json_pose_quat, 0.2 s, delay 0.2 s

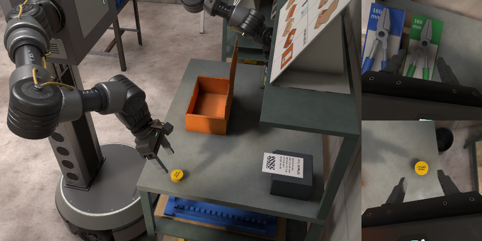R 476 -366 896, 42 2 -91, 4 -100 0, 68. L 812 179 855, 50 0 -87, 0 -100 0, 71. Base. Camera 734 -1055 1725, -21 71 -67, 97 25 -4
{"right": {"position": [0.476, -0.366, 0.896], "rotation": [0.005, -0.976, -0.019, -0.215], "gripper": 0.068}, "left": {"position": [0.812, 0.179, 0.855], "rotation": [0.000, 0.966, -0.002, 0.257], "gripper": 0.071}, "base": [0.000, 0.000, 0.000]}

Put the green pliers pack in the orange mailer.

{"right": {"position": [0.477, -0.367, 0.896]}, "left": {"position": [0.809, 0.180, 0.860], "gripper": 0.060}}
